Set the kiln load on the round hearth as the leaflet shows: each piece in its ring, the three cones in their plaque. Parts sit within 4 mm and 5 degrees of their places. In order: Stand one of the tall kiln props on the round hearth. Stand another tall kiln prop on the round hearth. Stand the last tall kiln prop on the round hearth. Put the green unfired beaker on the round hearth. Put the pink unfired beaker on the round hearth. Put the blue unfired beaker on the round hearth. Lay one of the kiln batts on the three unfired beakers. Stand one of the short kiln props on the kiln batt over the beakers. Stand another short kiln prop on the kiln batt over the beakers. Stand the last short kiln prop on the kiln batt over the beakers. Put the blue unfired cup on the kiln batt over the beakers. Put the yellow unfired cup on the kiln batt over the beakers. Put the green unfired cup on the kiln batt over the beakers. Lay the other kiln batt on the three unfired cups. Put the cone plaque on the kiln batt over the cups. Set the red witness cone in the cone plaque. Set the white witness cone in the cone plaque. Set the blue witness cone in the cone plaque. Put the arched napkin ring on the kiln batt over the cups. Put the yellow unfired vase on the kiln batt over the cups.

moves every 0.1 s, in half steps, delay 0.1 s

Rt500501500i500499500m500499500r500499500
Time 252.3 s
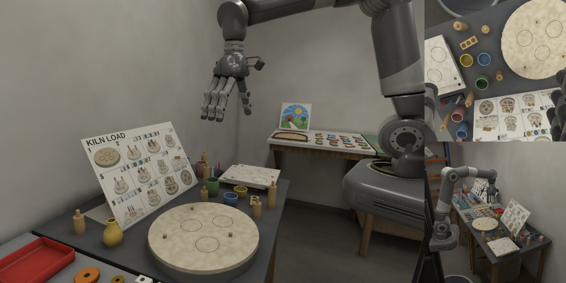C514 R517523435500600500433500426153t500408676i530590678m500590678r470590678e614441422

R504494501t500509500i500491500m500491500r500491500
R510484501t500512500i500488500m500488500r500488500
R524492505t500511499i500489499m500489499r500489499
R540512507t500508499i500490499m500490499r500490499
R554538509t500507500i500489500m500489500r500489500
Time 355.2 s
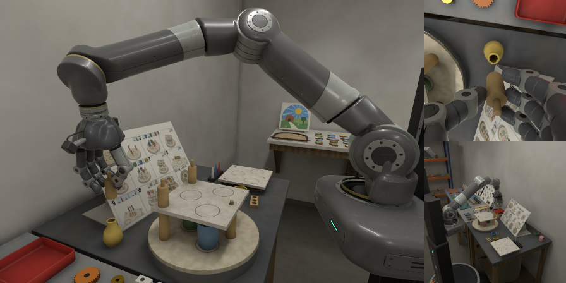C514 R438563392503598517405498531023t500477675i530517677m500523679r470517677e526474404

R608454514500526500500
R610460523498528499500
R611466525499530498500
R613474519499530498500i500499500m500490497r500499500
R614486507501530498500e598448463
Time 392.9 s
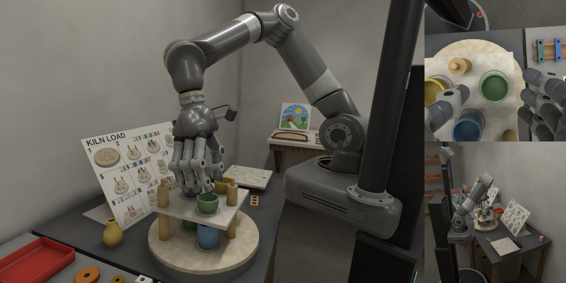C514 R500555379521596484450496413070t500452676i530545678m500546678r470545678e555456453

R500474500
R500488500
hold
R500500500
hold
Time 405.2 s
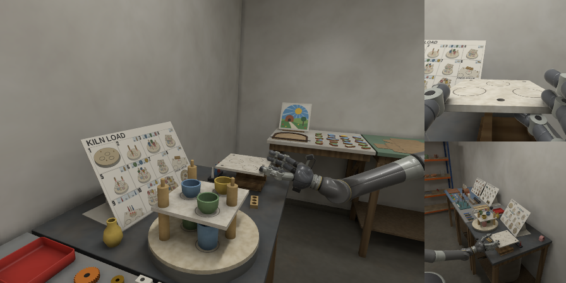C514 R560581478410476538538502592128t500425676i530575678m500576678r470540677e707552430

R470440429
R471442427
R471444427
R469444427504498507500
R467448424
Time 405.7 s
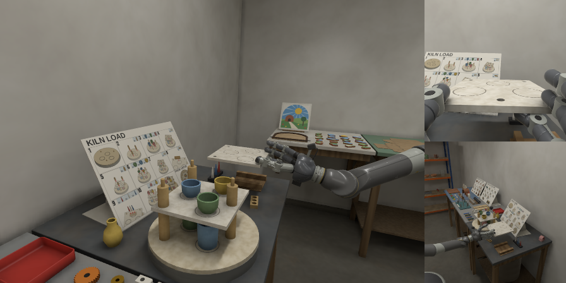C514 R552565458410476538538502592128t500425676i530575678m500576678r470540677e707547431

R467450424
R469450425
R468450422
R468454422
R468456420504498507500e455496506
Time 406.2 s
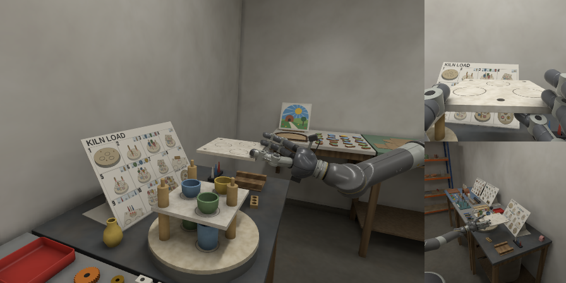C514 R543553437410476537538502592128t500425676i530575678m500576678r470539677e699544432

R468458420e446492506
R466458420e443506503
R464462419e438516499
R465464417e436516499
R465470417e431520495
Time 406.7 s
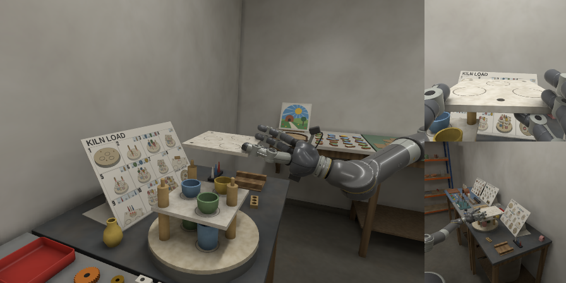C514 R534543415411475537537502593128t500425676i530575678m500576678r470539677e685543433

R466472416e424526489
R466478416
R466490416
R467508418
R471526425
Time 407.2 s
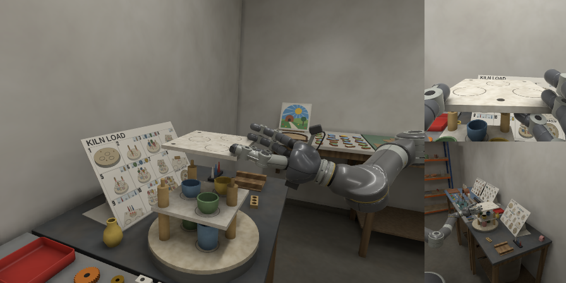C514 R524539392411474537537502593128t500425676i530575678m500576678r470539677e664548430

R479540448
R489546472
R497540489
R499528496
R501512498
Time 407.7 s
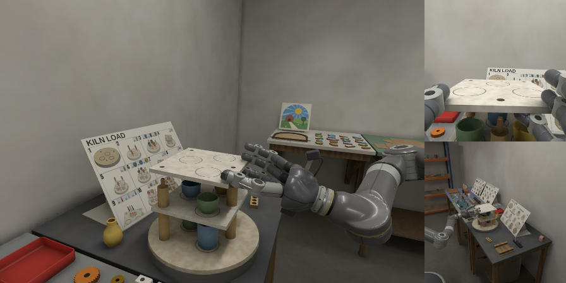C514 R520550382411474537537502593128t500424676i530575678m500576678r470539677e653559425

Re499496502
hold
hold
hold
hold
R502492501
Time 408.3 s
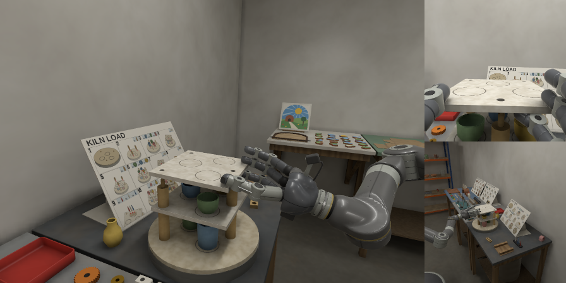C514 R520552382410474536537502593128t500424676i530575678m500576678r470539677e653559425

R501492502
hold
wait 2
R502496499501500504500
R502502499499502502500
R500506500
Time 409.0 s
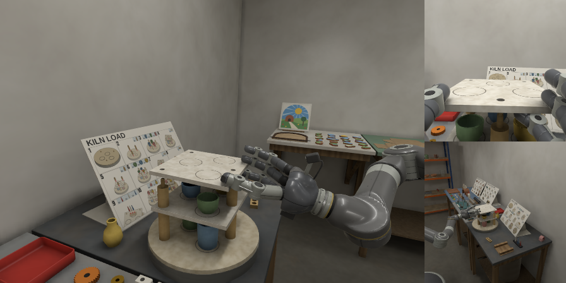C514 R520551382410475536537502593128t500424676i530575678m500576678r470539677e653559425

R500506500501500502500
R500506500
R502506501
R500508500
R500506500
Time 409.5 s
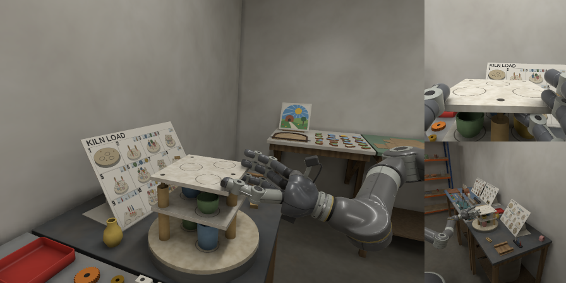C514 R520554382410477537538503593128t500424676i530575678m500576678r470539677e653561424

R500506500
R502506501
R502508501
R502506501
R500506500
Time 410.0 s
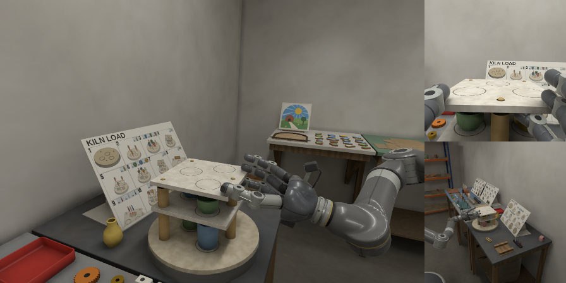C514 R520558382410476537538503593128t500424676i530575678m500576678r470539677e653562424

R500504500501500498500
R498500499496500491500
R498496501494500484500
R498496501492500477500r500498501
R498496501493500481500r500496501
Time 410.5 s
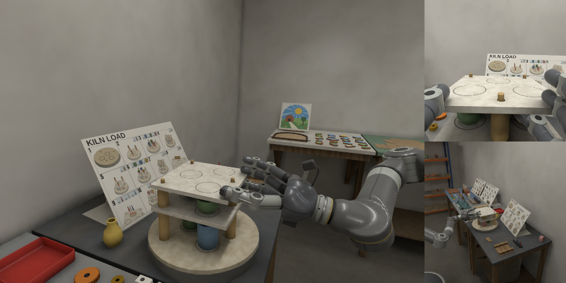C514 R520559382409485538538502592129t500424676i530575678m500576677r470540678e654560424

R500498500496500491500r500495501
Rr500495501
Rr500495500
R499502498499500496500r500496499
R501502496r500499499
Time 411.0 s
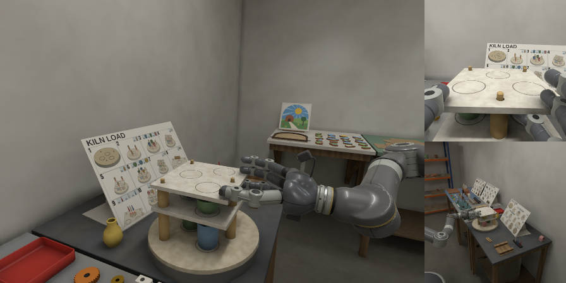C514 R519559383408495538538502592127t500424676i530575678m500574678r470537679e654558425

R507500496m500501500r500502500
R514500496t500498500i500502500m500502500r500505500
R519500493t500497500i500504500m500504500r500506501
R526500491t500495500i500505500m500505500r500506500
R530500488t500493499i500509500m500506500r500517499
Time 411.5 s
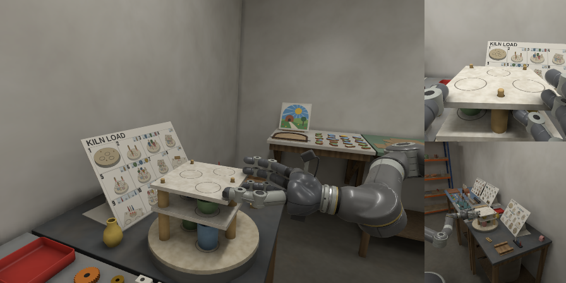C514 R522559381408497538538502592131t500422676i530576678m500576678r470539679e655558426

R532500488502496501500t500493500i500510500m500509501r500527499
R532502488507490498500t500498500i500505500m500506500r500529499
R536508489515478492500t500501500i500499500m500501500r500522499
R539514488521466485500i500495500m500496500r500516499
R542522491526460480500i500494500m500494500e586378526
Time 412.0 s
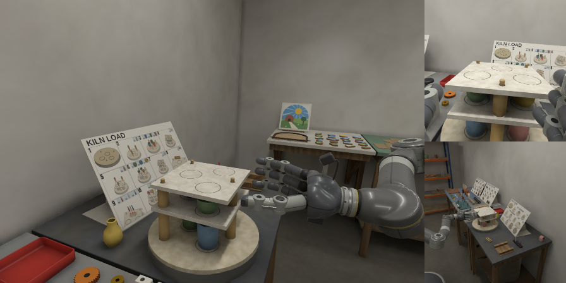C514 R531560378405497530530495595146t500417676i530586678m500585678r470571678e663552429

R546528490530460475500m500496500r500505500e584372513
R549528489530460473500e575358500
R551528487531462471500e562354486
R553528488531464469500t500501500
R556530485533464466500
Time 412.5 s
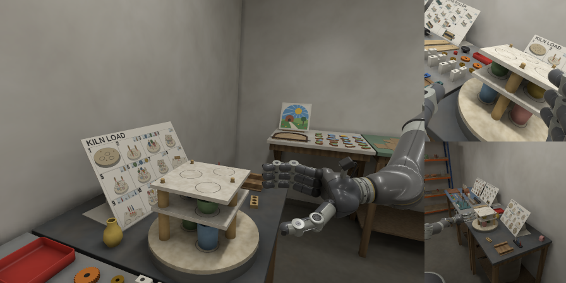C514 R544567374401515496491466594139t500418676i530580678m500580678r470580678e683517432

R559528483533464464500
R561526484533464464500
R563526484533466464500
R563524484533466464500
R561522482534466462500
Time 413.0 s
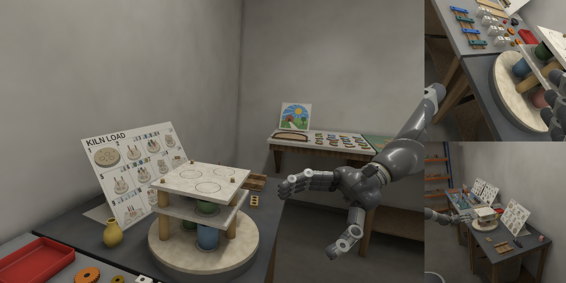C514 R561576369416549476450450571138t500419676i530580678m500580678r470580678e690482417

R561522482532468461500
R562522480532468461500
R561520482532468459500
R557518481532468459500
R556518478530470459500
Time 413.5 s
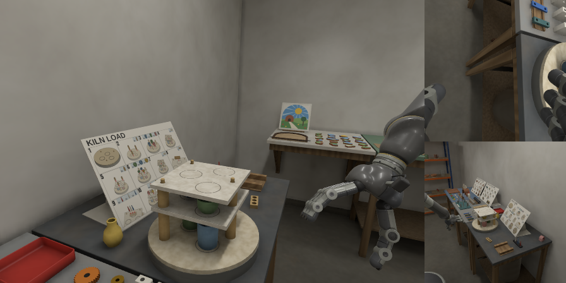C514 R579583364448582475417457535138t500419676i530580678m500580678r470580678e684457394

R555518480529472456500
R550516483528472458500
R542512485525476463500
R532508488521480469500
R519504493516486473500
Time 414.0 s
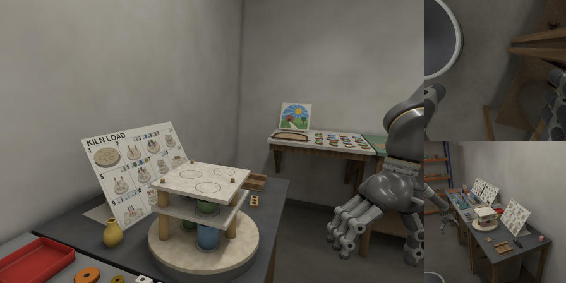C514 R594589360486599491401486503138t500419676i530580678m500580678r470580678e670447374

R510502494512490480500
R503500497507494490500
R501498498504498495500
hold
hold
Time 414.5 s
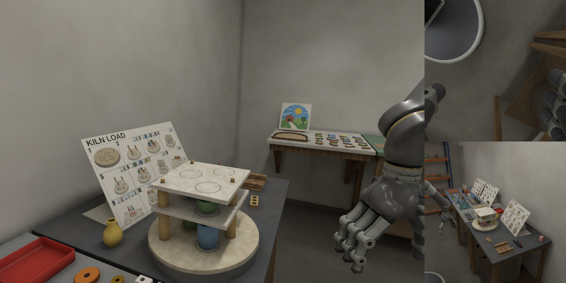C514 R598589359501600499400501494138t500419676i530580678m500580678r470580678e663447371

hold
hold
hold
R498502499
hold
R500502500
